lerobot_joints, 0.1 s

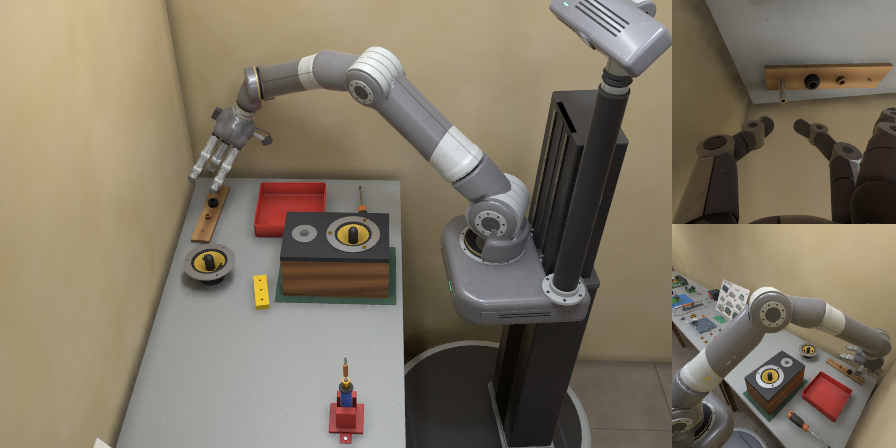R joints 25 44 -18 77 31 48 -153, 721 -406 119, 50 -5 -86, 21 97 7, 26, tips 0 -26 176, 30 123 158, 0 24 178, -30 123 158. Torso joints 672. Base. Camera 450 1254 1331, -2 -75 -66, -100 5 -2
{"j1.pos": 25.5, "j2.pos": 43.9, "j3.pos": -18.1, "j4.pos": 76.7, "j5.pos": 30.7, "j6.pos": 48.2, "j7.pos": -153.4, "grip.pos": 17, "thumb_x.pos": 0.0, "thumb_y.pos": -25.9, "thumb_z.pos": 176.0, "index_x.pos": 30.3, "index_y.pos": 123.1, "index_z.pos": 158.4, "middle_x.pos": 0.0, "middle_y.pos": 23.6, "middle_z.pos": 178.2, "ring_x.pos": -30.3, "ring_y.pos": 123.1, "ring_z.pos": 158.5, "t1.pos": 672.2, "forward.pos": 0.0, "left.pos": 0.0, "turn_left.pos": 0.0}

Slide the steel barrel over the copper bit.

{"j1.pos": 25.4, "j2.pos": 43.8, "j3.pos": -18.1, "j4.pos": 76.9, "j5.pos": 30.9, "j6.pos": 47.8, "j7.pos": -153.2, "grip.pos": 17, "thumb_x.pos": 0.0, "thumb_y.pos": -25.9, "thumb_z.pos": 176.4, "index_x.pos": 30.3, "index_y.pos": 125.7, "index_z.pos": 155.9, "middle_x.pos": 0.0, "middle_y.pos": 23.9, "middle_z.pos": 178.1, "ring_x.pos": -30.3, "ring_y.pos": 125.7, "ring_z.pos": 155.9, "t1.pos": 672.2, "forward.pos": 0.2, "left.pos": 0.0, "turn_left.pos": 0.0}
